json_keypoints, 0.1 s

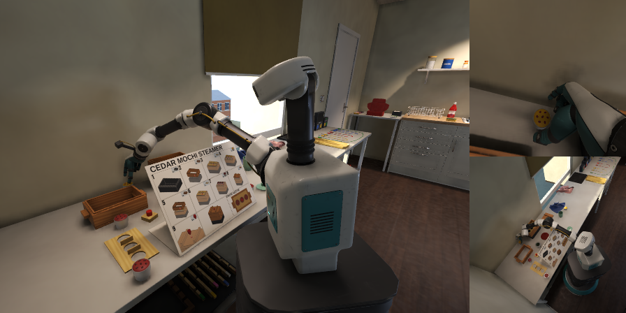R 654 -519 954, 30 18 -94, 50 -87 0, 53, tips 15 0 125, 15 93 126, 6 43 74, -10 40 66, -21 39 59. Base. Camera 260 465 1399, -12 -93 -34, -99 12 1
{"arm": {"points": [618.3, -539.7, 1066.1, 636.1, -486.9, 953.7, 672.4, -550.2, 953.4], "thumb": [14.7, 0.1, 124.6], "index": [14.8, 92.8, 125.9], "middle": [6.1, 43.4, 73.8], "ring": [-9.7, 40.0, 66.3], "little": [-21.2, 39.5, 59.2]}, "base": [0.0, 0.0, 0.000]}

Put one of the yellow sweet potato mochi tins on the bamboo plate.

{"arm": {"points": [618.0, -538.9, 1062.0, 636.8, -487.7, 949.7, 671.1, -547.7, 949.3], "thumb": [14.7, 4.1, 124.6], "index": [14.8, 89.8, 125.9], "middle": [6.1, 43.4, 73.9], "ring": [-9.7, 39.9, 66.3], "little": [-20.9, 39.5, 59.3]}, "base": [0.1, 0.2, 0.000]}
